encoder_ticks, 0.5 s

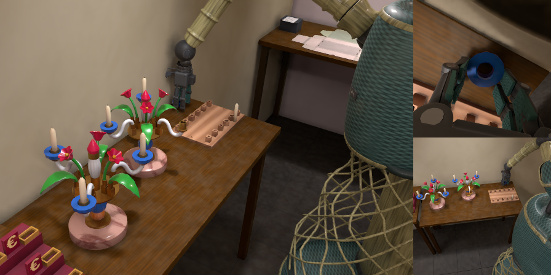R joints 123 27 6 95 -37 -32 31, 761 -403 21, 0 1 -100, -31 -95 -1, 51. Torso joints 665. Base. Camera 726 1263 885, -4 -85 -53, -100 0 8
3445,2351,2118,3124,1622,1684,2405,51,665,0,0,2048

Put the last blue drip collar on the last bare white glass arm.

3541,2302,2134,3183,1641,1639,2463,42,664,0,0,2048
